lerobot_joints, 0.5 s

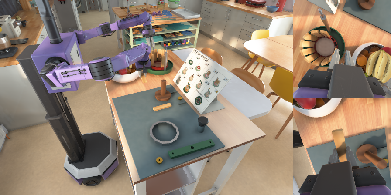R joints 110 31 69 90 -38 -79 -24, 536 -60 1077, -1 31 -95, 99 12 2, 26. L joints 91 39 106 54 -43 -111 -14, 660 270 1140, 11 -39 -91, -93 -37 5, 20. Torso joints 827. Base. Camera 401 -1021 1674, 13 76 -64, 98 -18 -1
{"right_j1.pos": 110.0, "right_j2.pos": 31.4, "right_j3.pos": 69.2, "right_j4.pos": 89.6, "right_j5.pos": -38.3, "right_j6.pos": -79.0, "right_j7.pos": -24.4, "right_grip.pos": 28, "left_j1.pos": 90.8, "left_j2.pos": 38.5, "left_j3.pos": 106.4, "left_j4.pos": 54.0, "left_j5.pos": -42.7, "left_j6.pos": -111.3, "left_j7.pos": -14.0, "left_grip.pos": 21, "t1.pos": 827.2, "forward.pos": 0.0, "left.pos": 0.0, "turn_left.pos": 0.0}

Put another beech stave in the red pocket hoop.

{"right_j1.pos": 106.7, "right_j2.pos": 40.9, "right_j3.pos": 76.5, "right_j4.pos": 104.8, "right_j5.pos": -38.6, "right_j6.pos": -58.8, "right_j7.pos": -23.5, "right_grip.pos": 0, "left_j1.pos": 94.5, "left_j2.pos": 49.8, "left_j3.pos": 105.1, "left_j4.pos": 77.4, "left_j5.pos": -35.3, "left_j6.pos": -103.3, "left_j7.pos": 17.9, "left_grip.pos": 36, "t1.pos": 828.5, "forward.pos": 0.0, "left.pos": 0.0, "turn_left.pos": 0.0}
